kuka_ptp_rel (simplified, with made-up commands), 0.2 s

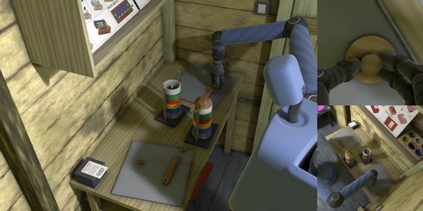R joints 111 57 -128 88 -70 12 -33, 784 -571 43, 0 0 -100, -88 47 0, 31, tips 0 -28 177, 15 27 178, -15 25 178. Torso joints 638. Base. Camera -272 932 1432, 56 -52 -65, -71 -70 -5

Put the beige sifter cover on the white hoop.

PTP_REL {A1 0.07, A2 0.02, A3 0.04, A4 0.12, A5 -0.08, A6 -0.02, A7 0.07}
GRIP(14.3)
SET_thumb({thumb_x 0.0, thumb_y 5.9, thumb_z -1.8})
SET_index({index_x 0.0, index_y -3.8, index_z -0.7})
SET_middle({middle_x 0.0, middle_y -4.5, middle_z -0.7})
